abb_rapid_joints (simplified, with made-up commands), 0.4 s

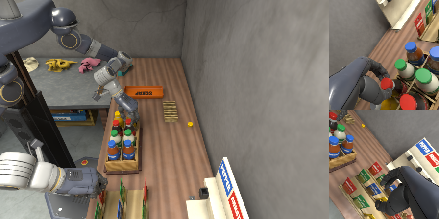R joints 99 68 -78 108 89 -74 -29, 390 -371 244, 0 -1 -100, 84 55 0, 37, tips 15 21 125, 23 73 125, 6 73 126, -10 40 66, -21 39 60. L joints 32 53 -94 118 21 -87 65, 398 17 169, 0 -2 -100, -96 26 0, 23, tips 15 -26 125, 24 -64 126, 6 -65 125, -10 -43 56, -22 -42 51. Torso joints 655. Base. Camera 636 -624 834, -8 75 -66, 99 14 4
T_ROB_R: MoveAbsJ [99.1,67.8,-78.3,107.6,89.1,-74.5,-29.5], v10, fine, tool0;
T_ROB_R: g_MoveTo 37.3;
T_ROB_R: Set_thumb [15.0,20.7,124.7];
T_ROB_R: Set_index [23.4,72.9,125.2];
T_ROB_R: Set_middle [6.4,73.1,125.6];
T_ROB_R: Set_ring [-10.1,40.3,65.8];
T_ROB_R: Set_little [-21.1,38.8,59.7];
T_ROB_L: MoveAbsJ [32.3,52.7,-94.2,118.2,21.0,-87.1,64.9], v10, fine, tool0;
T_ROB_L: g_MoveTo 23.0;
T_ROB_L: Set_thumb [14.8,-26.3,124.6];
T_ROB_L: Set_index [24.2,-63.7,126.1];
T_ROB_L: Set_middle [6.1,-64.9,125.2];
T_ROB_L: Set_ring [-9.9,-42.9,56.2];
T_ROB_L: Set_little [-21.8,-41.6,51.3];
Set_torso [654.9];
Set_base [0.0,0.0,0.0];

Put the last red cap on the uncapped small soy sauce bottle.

T_ROB_R: MoveAbsJ [99.0,67.8,-78.3,107.6,89.1,-74.4,-29.5], v10, fine, tool0;
T_ROB_R: g_MoveTo 37.5;
T_ROB_R: Set_thumb [15.4,21.3,124.5];
T_ROB_R: Set_index [23.3,72.8,125.2];
T_ROB_R: Set_middle [6.4,73.7,125.6];
T_ROB_R: Set_ring [-10.2,40.2,65.7];
T_ROB_R: Set_little [-20.7,38.8,59.8];
T_ROB_L: MoveAbsJ [33.1,51.8,-95.6,117.3,19.8,-85.6,64.8], v30, fine, tool0;
T_ROB_L: g_MoveTo 30.8;
T_ROB_L: Set_thumb [14.8,-21.7,124.6];
T_ROB_L: Set_index [24.1,-68.3,126.0];
T_ROB_L: Set_middle [6.1,-69.2,124.8];
T_ROB_L: Set_ring [-10.0,-43.2,56.1];
T_ROB_L: Set_little [-21.2,-40.8,51.9];
